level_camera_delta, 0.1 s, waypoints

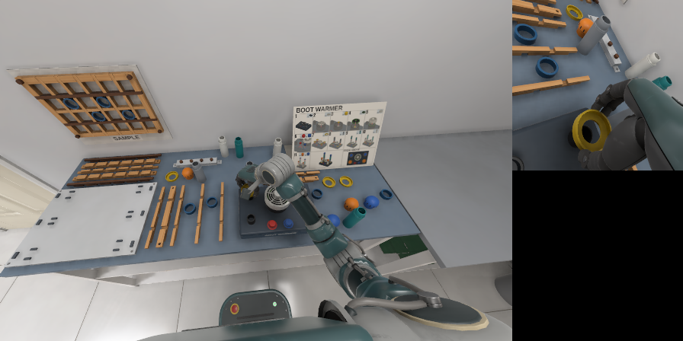R -29 550 345, 0 100 0, -72 0 69, 51, tips 15 14 124, 24 80 125, 6 80 125, -10 42 56, -22 41 51. Base. Camera 667, 0 78 62, 100 0 0

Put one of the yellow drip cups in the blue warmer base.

R501510499500500500485t501512499i499495500m500494499r500500500l501500500 B500499500
